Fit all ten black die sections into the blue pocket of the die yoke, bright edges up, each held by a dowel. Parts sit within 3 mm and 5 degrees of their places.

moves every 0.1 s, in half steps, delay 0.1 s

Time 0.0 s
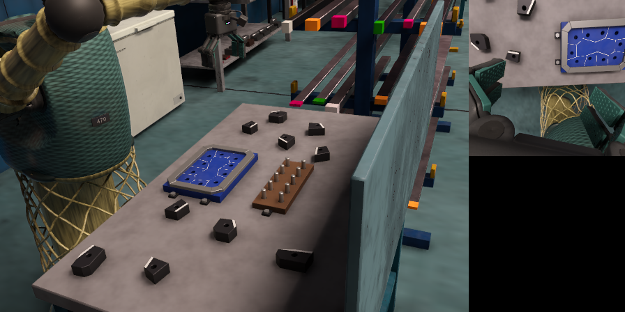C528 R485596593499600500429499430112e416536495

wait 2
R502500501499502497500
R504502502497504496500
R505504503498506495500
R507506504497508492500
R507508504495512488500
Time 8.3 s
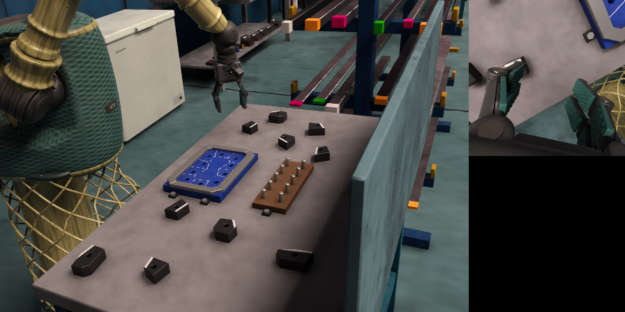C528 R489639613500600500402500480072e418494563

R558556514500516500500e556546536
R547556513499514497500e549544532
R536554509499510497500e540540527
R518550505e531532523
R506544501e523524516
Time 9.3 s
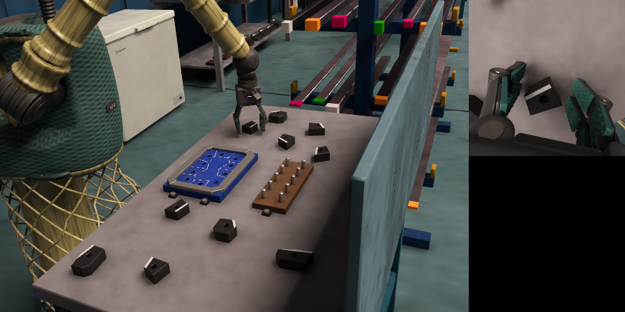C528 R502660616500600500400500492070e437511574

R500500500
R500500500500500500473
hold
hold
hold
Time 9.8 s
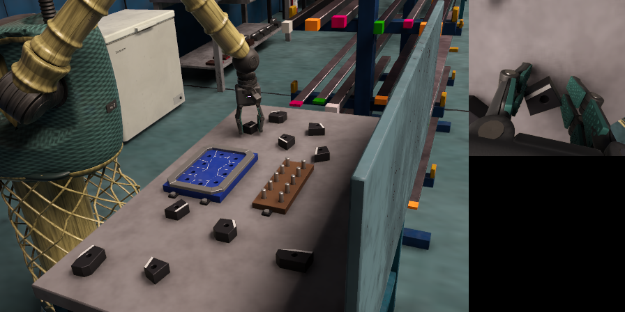C528 R502660616500600500400500493054e436511574

R500498500500498500500
R500488496500496500500
R496476487500492500500
R483454462500476500500
R473438434500458500500e464462407
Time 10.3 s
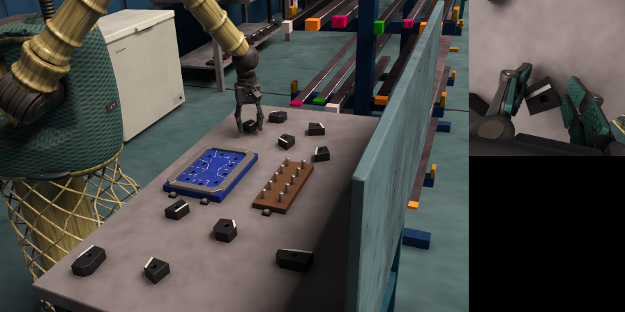C528 R501657614500600499401500487054e435509572

R463450407500442500500e466470374
R457474388502430501500e467484359
R454492384502426501500e469498356
R452496383499424502500e464506356
R451498380497424501500e459514357
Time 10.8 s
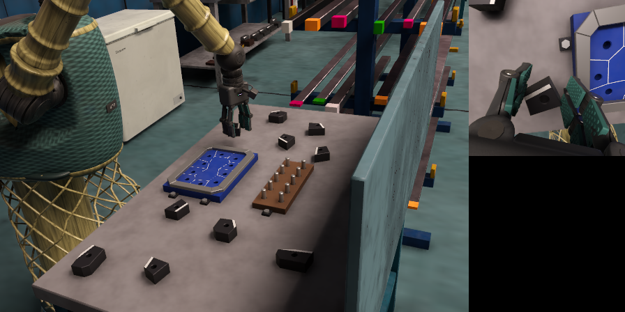C528 R490648586501600500427500432054e425503540

R451498380499424502500e449520354
R451498380499424502500e441528357
R453498381498424499500e431534359
R451500380497424501500e425540362
R452500383499424502500e417546372
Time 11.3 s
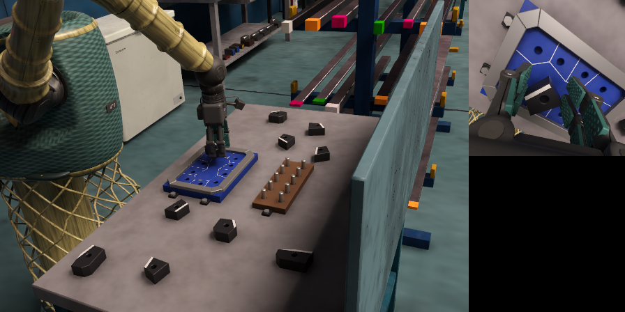C528 R476648554501600500491500400054e410509500

R457502395499432502500e418546388
R464504412497442501500e429544411
R476508442497462501500
R488510471499480502500
R498506490
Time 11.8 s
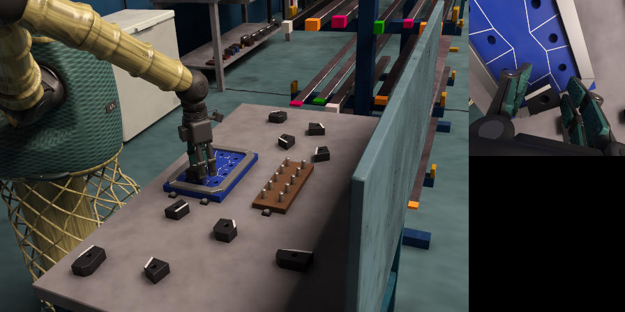C528 R466650531501600500542500409054e390520472

hold
hold
hold
R499498502
R501502503
R503504504
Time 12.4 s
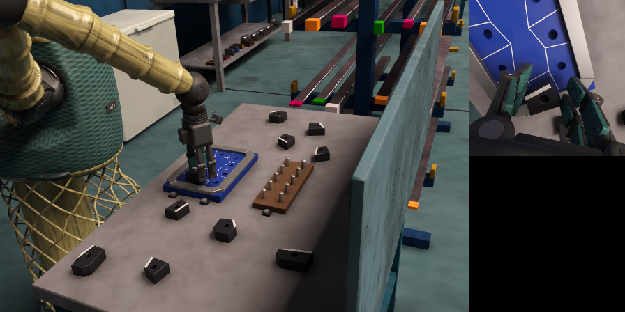C528 R466651530500600500544500410054e389521471

R503504504
R501506503
R499506502
R500506500
R500506500
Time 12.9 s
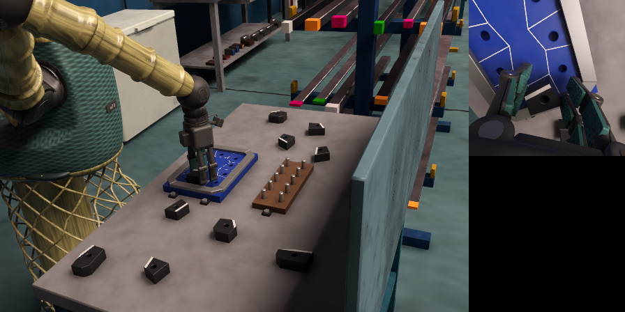C528 R467653530500600500543500410054e391522472

R500506500
hold
R499500502
R499500502
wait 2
R500502500500500500510
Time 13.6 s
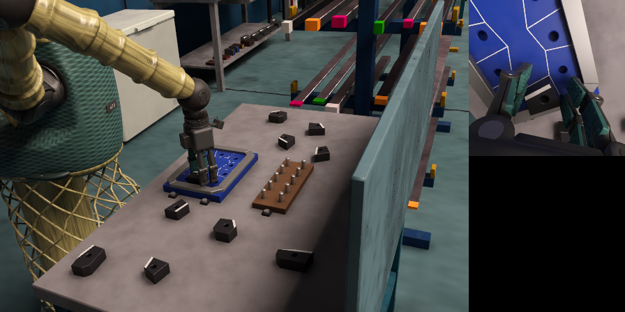C528 R467654530500600500543500410054e392522472

R500502500500500500507
hold
hold
R499494502
R499484502
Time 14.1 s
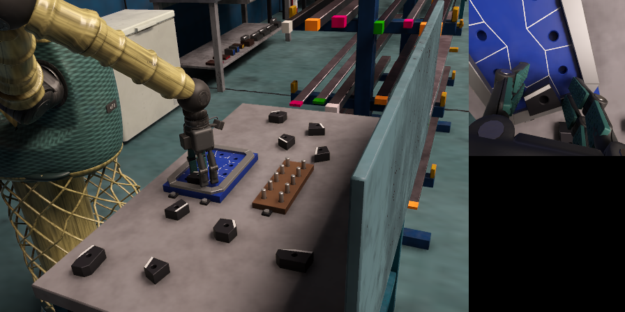C528 R467655530500600500543500410061e393522472

R498470499e481492497
R498458499e471490494
R490462488500504500500e463492488
R476480468500508500500e453500478
R458494442500510500533e431506464
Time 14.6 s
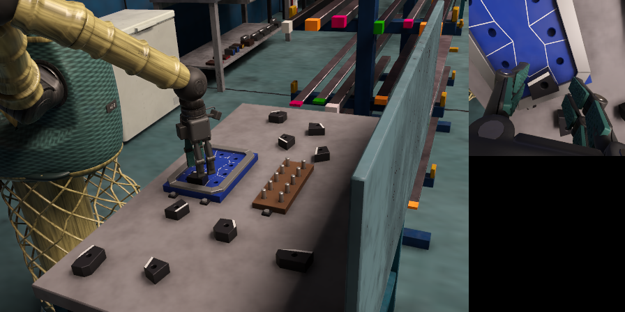C528 R465646528500600500542500409061e386520471

R437498418499514502500e403516452
R423498404499518502500e382524446
R421500401500520500500e372532448
R422500402498520499500e370538456
R427500406497518501500e376538465
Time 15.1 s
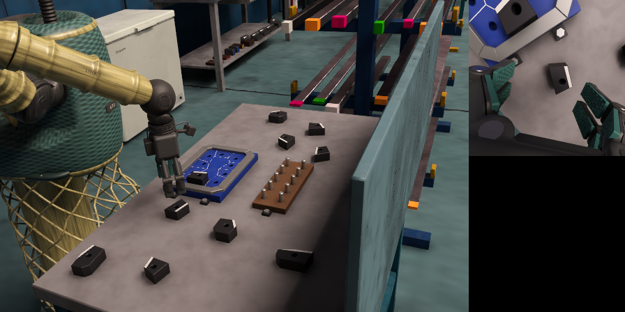C528 R446646504501600501527500404094e358526458

R437500421498514504500e398536475
R462500451498510504500e441522488
R484500478
R494500490497502501500
R493498492497502501500e487508495
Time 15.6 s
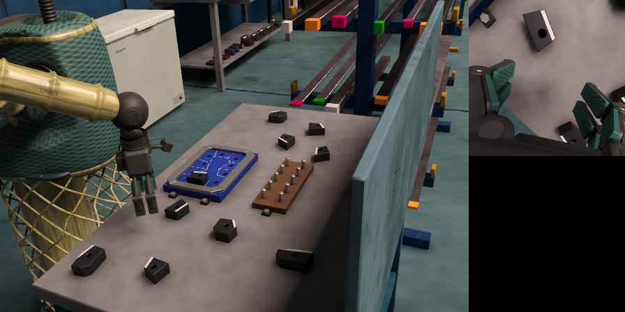C528 R435646489500600500518500402094e334535451

R489498490e481524488
R490500488500502500500e477534484
R492500489e476542481
R494500495e473578466
R495502497e471624451
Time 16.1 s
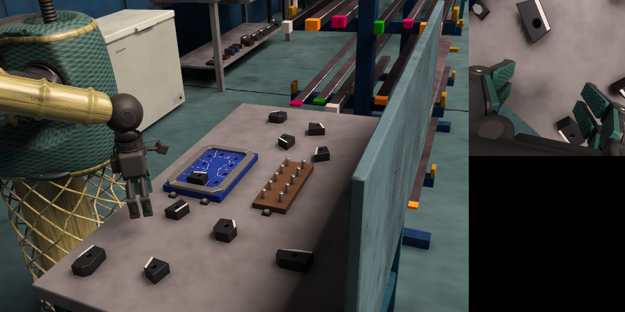C528 R432646487500600500516500401094e328542448

R494502490499502502500e469648450
R489500483499506502500e467642463
R488498485e470594480
R490498488498502499500
R493498492498502499500
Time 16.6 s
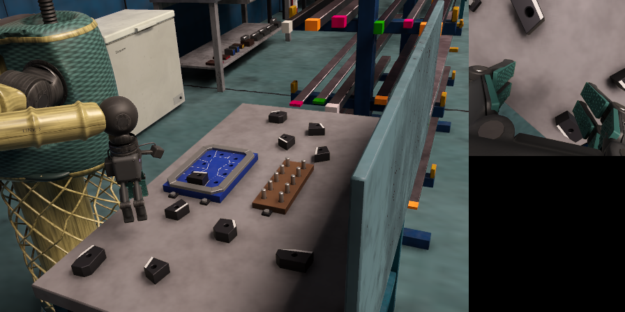C528 R430646483500600500514500401094e320576438

R492500494500502500500
R491500491500502500500e492542498
R492500489499502502500e491548495
R492500489499502502500
R484500483500504500500
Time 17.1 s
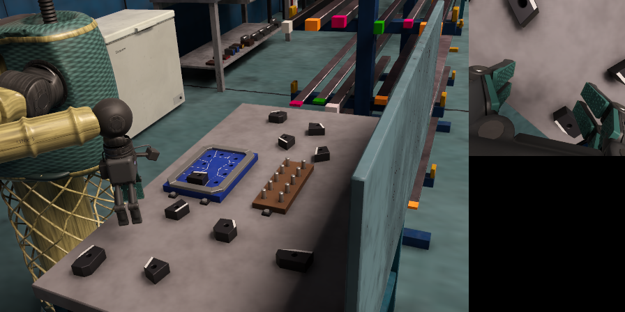C528 R428646480500600500512500401094e316588437

R476498472500506500500
R472502463500508500500e472614510
R471502460499508502500e475584514
R469500464499508502500e469566516
R466500460499508502500
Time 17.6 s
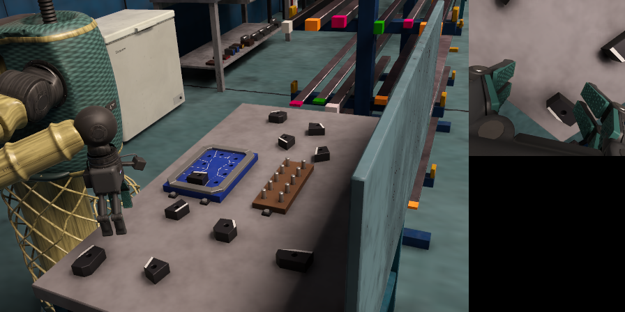C528 R421646471501600501506501400094e309617439

R453508442499512502500
R447522432499514502500
R457540444499510502500e453548530
R477550470497506501500e456498516
R493548492e465478507
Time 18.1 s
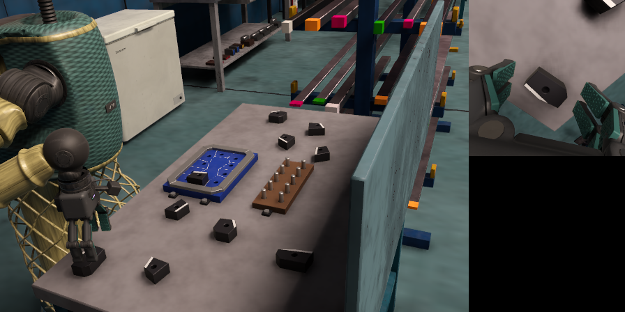C528 R409653456501600501496501400094e298638447

R498538504e476478503
R502524505e484480501
R502512505e493488501
Re495496502
hold
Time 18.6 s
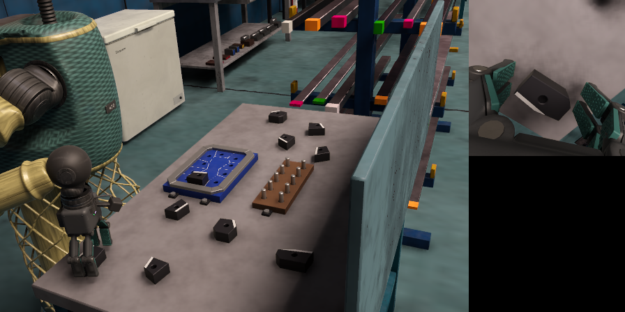C528 R409660456500600500495500400094e293632447

hold
R497504496
R499504497
R504500502e502486496
R507498504501500503473e502480492
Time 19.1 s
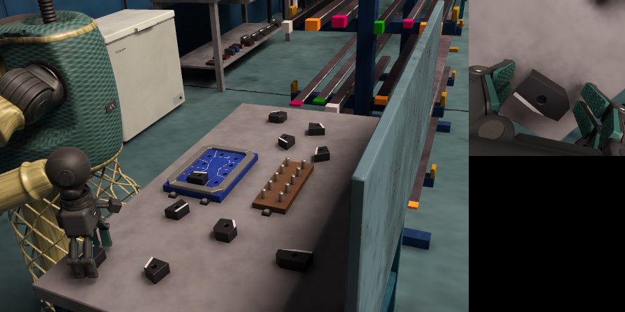C528 R409661456501600500495500400094e292632448

Re503488495
R501498503500500500500
hold
R500498500
R504490502
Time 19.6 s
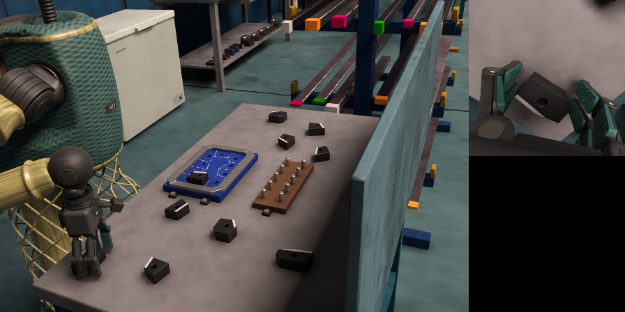C528 R410661456500600501495501400078e292629447

R510476512
R527450530
R546430551
R564430569499502502500
R573440580500504500500
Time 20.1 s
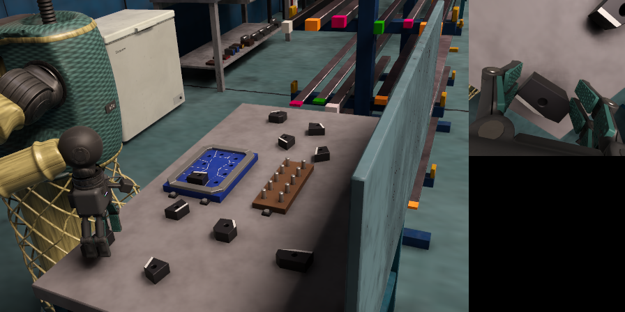C528 R417651463500600500495500400078e299620442

R577460587
R578476589498502499500
R579488588
R579494586500502500500
R578496585503504499500
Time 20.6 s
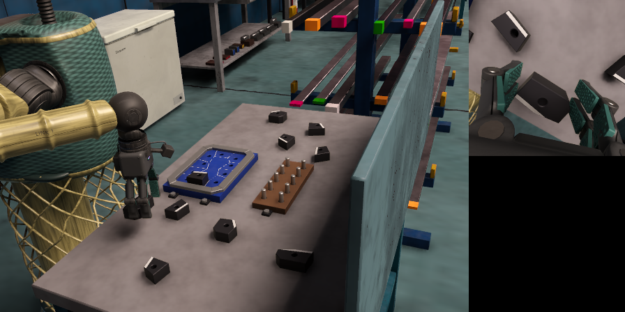C528 R438644486499600499492499400078e327583436

R579496583e612414519
R578496581501502498500e620426526
R581498582501504498500e626428535
R585496589e628436544
R585494593500504500500e627446550
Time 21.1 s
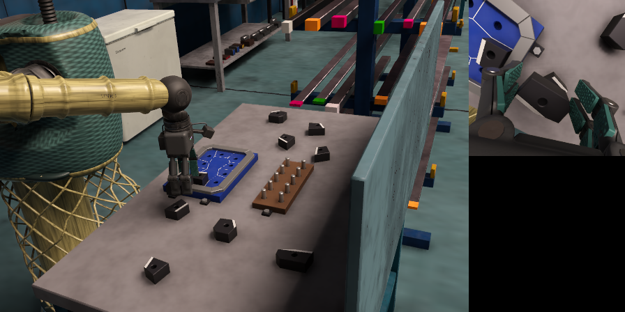C528 R460645509500600500488500401078e361558442

R579496588e616460551
R566502572501502498500
R549506550
R527506530
R511504514
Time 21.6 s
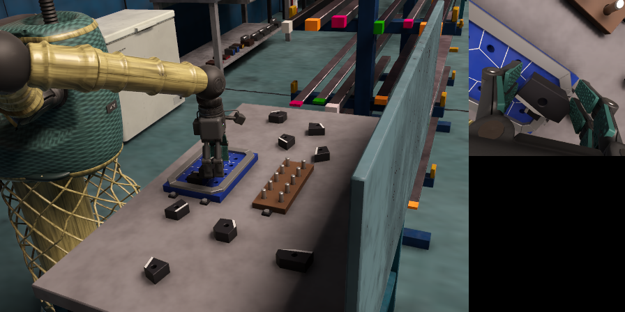C528 R478646527500600499486499401078e390547454

hold
hold
hold
R501494503
hold
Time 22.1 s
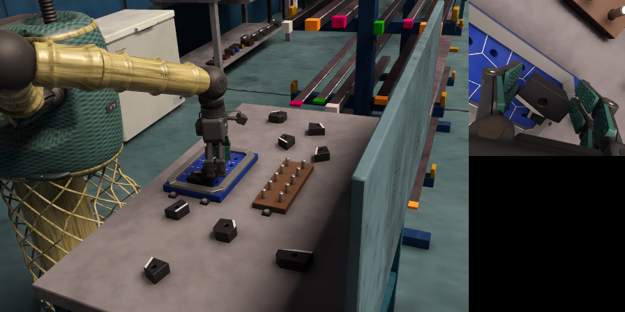C528 R478647528500600500486500401078e392547456

hold
R499494502
hold
hold
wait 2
R499500502499502502500
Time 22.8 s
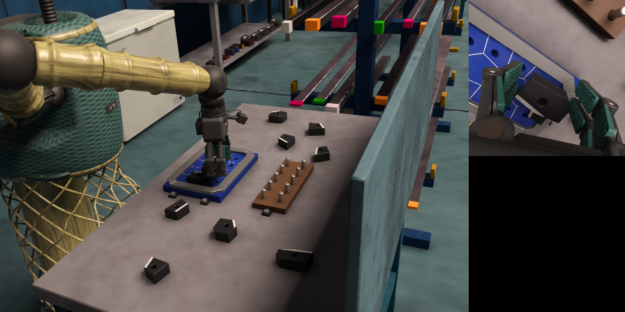C528 R478647529500600500486500401078e392547456

R499502502
R501504503
R499504502
R499506502
R499506502
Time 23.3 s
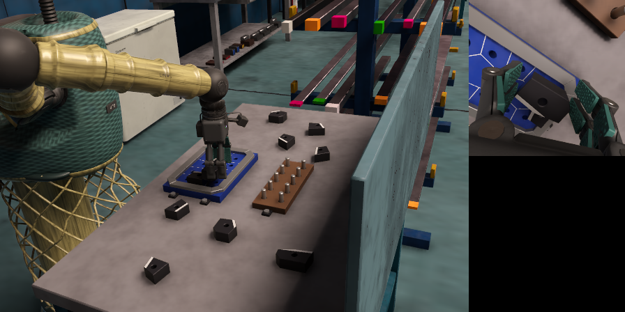C528 R478649529500600499486499401078e393547456

R499506502
R499504502e501510494
R499504502e501512494
R500506500e500506496
R500506500502500501500e504502502
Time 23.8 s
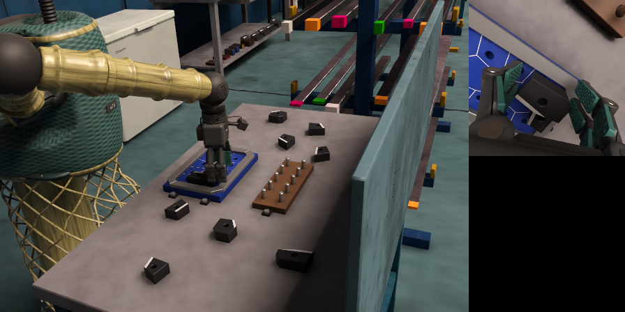C528 R478652529500600499486499401078e394549455

R499506502e502500501
R499506502e501504498
R499506502
R499504502
R499504502
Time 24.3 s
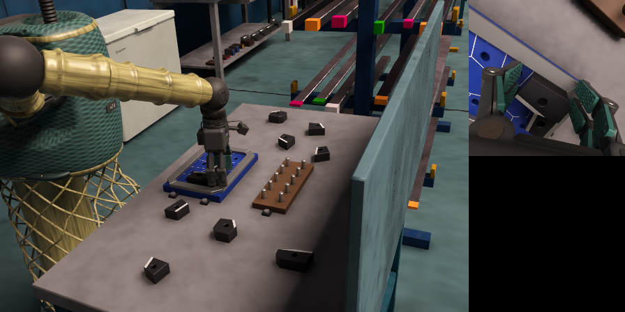C528 R478655529500600500485500401078e395551455

R499502502
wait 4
R500498500
hold
R497498501
R497498501498500499500
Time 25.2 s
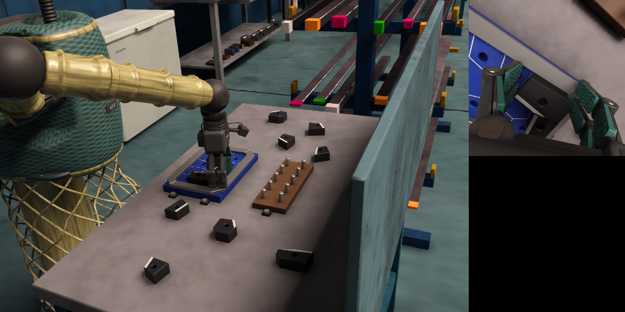C528 R478656529500600500485500401078e396551455

hold
hold
R499496502
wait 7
R499498502500500500510
R499498502500500500507
hold
hold
hold
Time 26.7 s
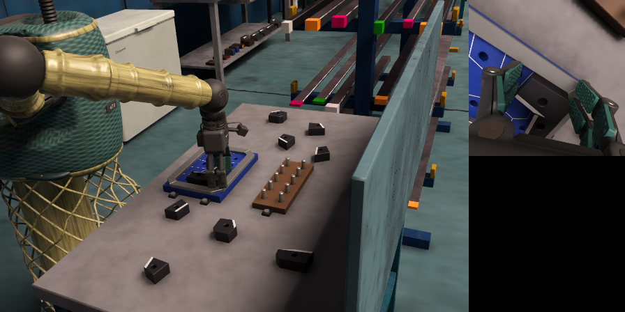C528 R478655529500600500486500401078e395551455

hold
R500500500
hold
R500498500
R500492500
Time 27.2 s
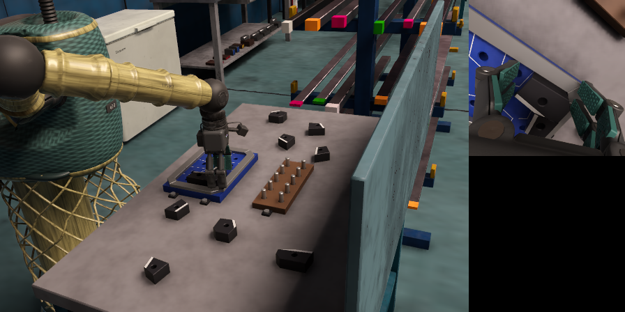C528 R478655529500600500485500401085e395551455

R499482502
R499464502
R501454498500502500500
R503464486500506500500e482494495
R505480469500510500490e479504489
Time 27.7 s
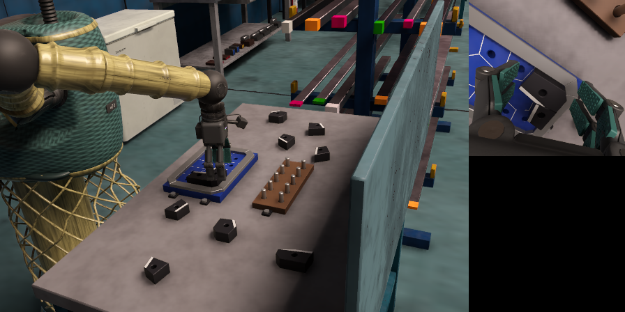C528 R478649529500600500485500401085e393547456

R509494439500520500500e467512481
R512498412500530500500e458514476
R513500392500536500500e453518474
R515500384500538500500e455522474
R514502381499538502500e458522476
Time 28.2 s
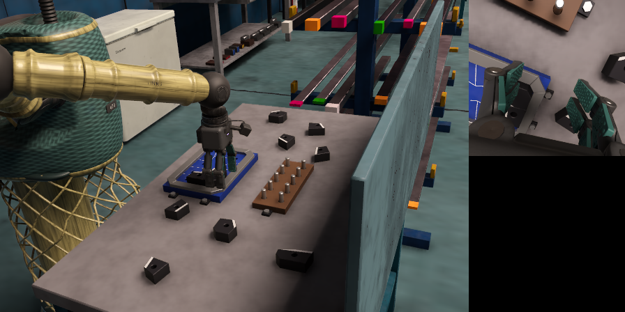C528 R481646509500600500463501407075e383551450

R516502382497538501500e465522480
R514510390498536499500
R512520407498532499500
R509534435497522501500
R505546464497512501500
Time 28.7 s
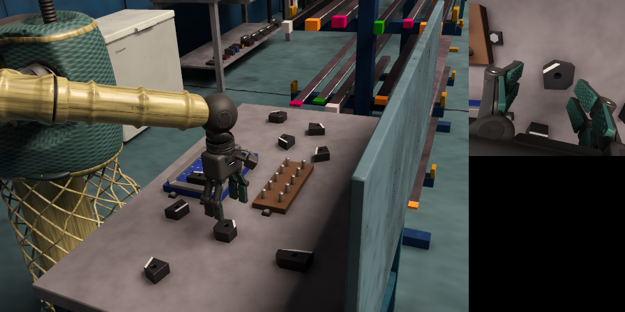C528 R484648479500600501434501425075e374557445

R503546486498506499500e507520495
R501538498e509520496
R499524502
R501512503
hold
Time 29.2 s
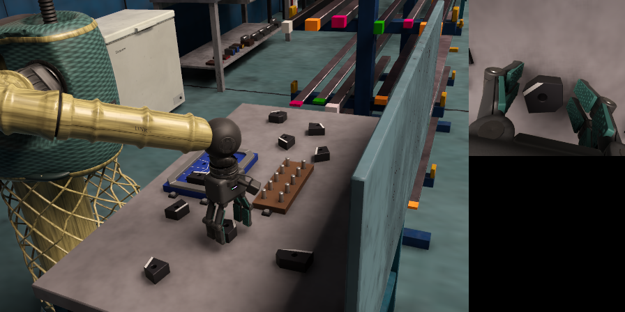C528 R485659474500600500430500429075e376561444

R499500502
hold
hold
R502498501500500500473
hold
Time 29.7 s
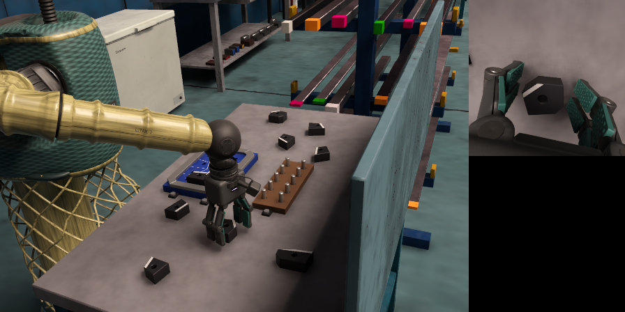C528 R485660474500600500430500429075e376561444

R499500502
R499500502
R499498502
R497490505
R492474516
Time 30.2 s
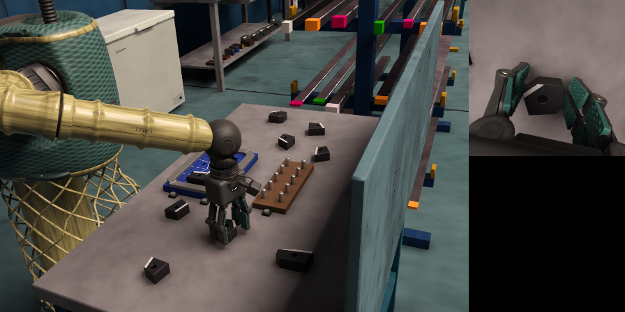C528 R485660474500600500430500429060e376561444

R481446542
R468428571e478470504
R454428598e477470506
R447444612500502500500e484466510
R443466619e496470512
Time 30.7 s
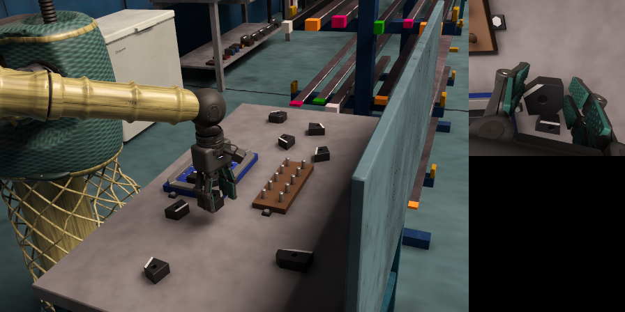C528 R477646491501600499429500429060e371555445

R444484622e511474514
R442496621e520474517
R444498617502502501500e526472520
R450500607
R457504588
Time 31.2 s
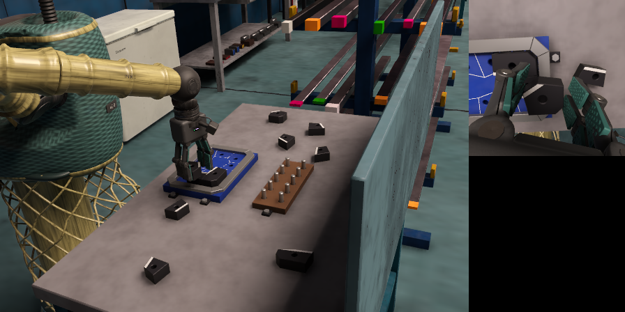C528 R461644523501600499428500430060e374546449

R472508558
R487508529
R495504511
hold
hold
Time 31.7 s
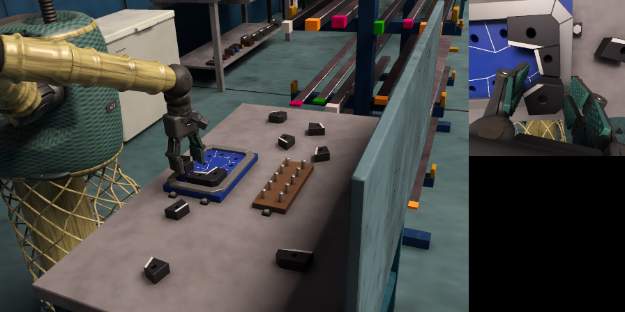C528 R456646534501600500428500430060e379542453

hold
R501498503
R499502502501502503500
R499504502
R500504500e502508496
R500504500e502510496
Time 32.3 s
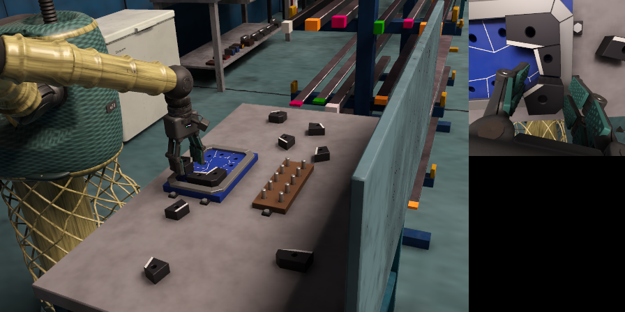C528 R456647534499600500428500431060e380542453

R499506502
R499506502
R499506502
R499506502
R499508502
